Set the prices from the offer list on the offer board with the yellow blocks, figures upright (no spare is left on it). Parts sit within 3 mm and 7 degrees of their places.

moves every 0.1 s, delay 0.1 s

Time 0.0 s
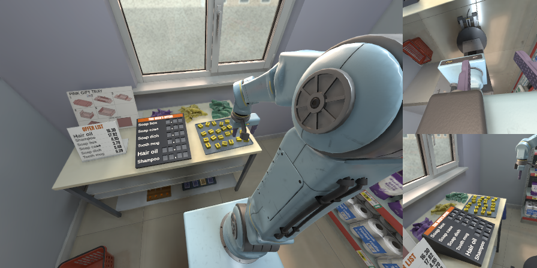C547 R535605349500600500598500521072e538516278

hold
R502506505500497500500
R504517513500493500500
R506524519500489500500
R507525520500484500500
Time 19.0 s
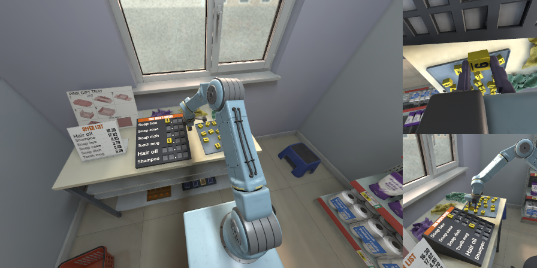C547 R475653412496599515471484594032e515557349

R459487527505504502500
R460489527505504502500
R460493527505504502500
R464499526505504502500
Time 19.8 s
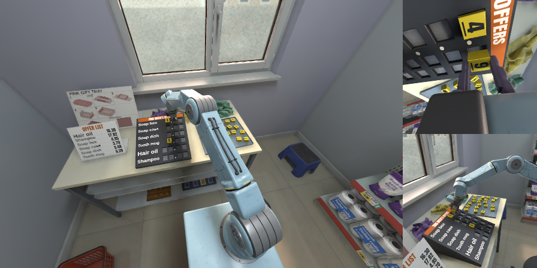C547 R451652428494597524480475595032e499574354

hold
hold
R500506501500501501500
R500512503
R500513503
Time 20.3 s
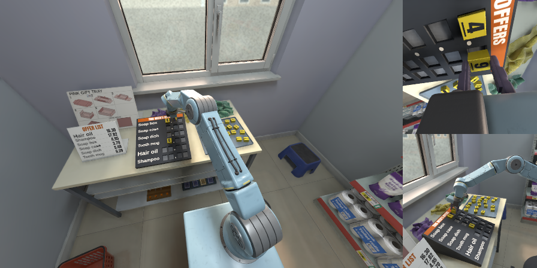C547 R451653429493597525480474595032e499575354

R500510502500500500510
R501506501500500500506
hold
hold
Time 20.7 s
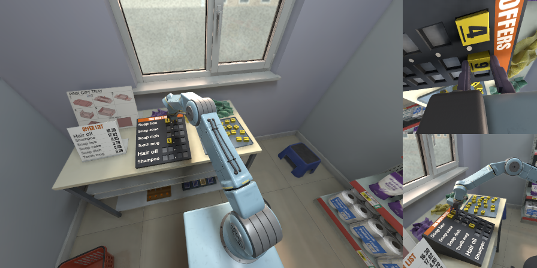C547 R451657430493597525481474595032e499577355

hold
hold
hold
hold
R500489497499504501500
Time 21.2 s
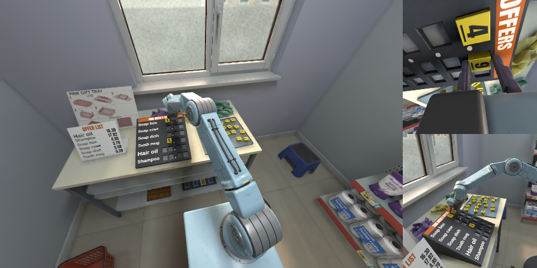C547 R451657430493597525481474595038e499577355

R504479493498508502503
R517481490497513503500
R532492489496517503500
R539500489495518503500
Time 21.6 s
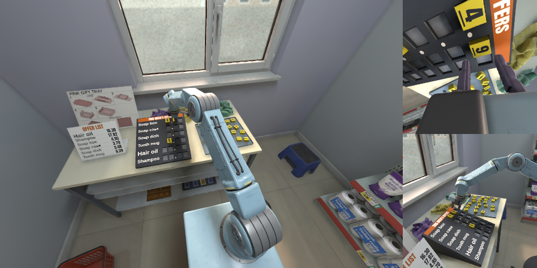C547 R458651426493597522499478598041e503569353

R540504489495519503500
R540507490495519503500
R540508491496518502500
R540508490496518502500
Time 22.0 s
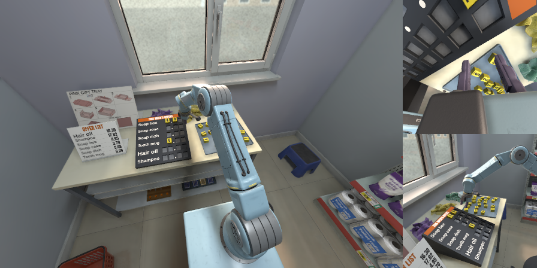C547 R476653422495598517527485595041e512562352

R539509490496518502500
R540509491495519502500
R540508491496519501500
R540509490496518501500
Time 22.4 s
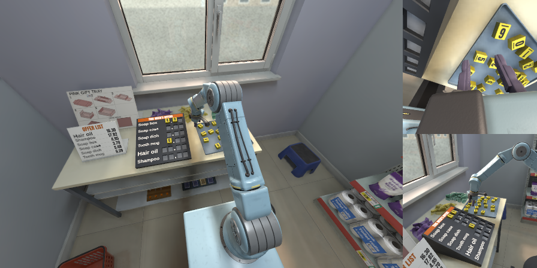C547 R491657418496599512550492586041e518559351

R539509490496518501500e513495499
R540509491496519501500e512497500
R539509491496519501500
R539510491496518500500
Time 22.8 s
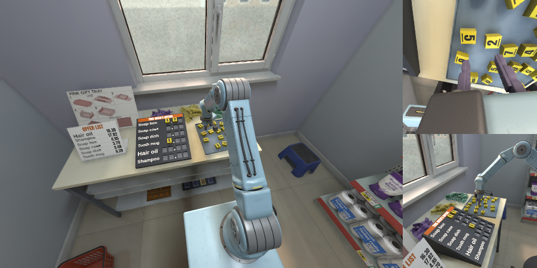C547 R510661414497600507575498566041e526556351

R539511491496518500500
R537515491496519500500
R534518491496519499500
R519518495497514499500
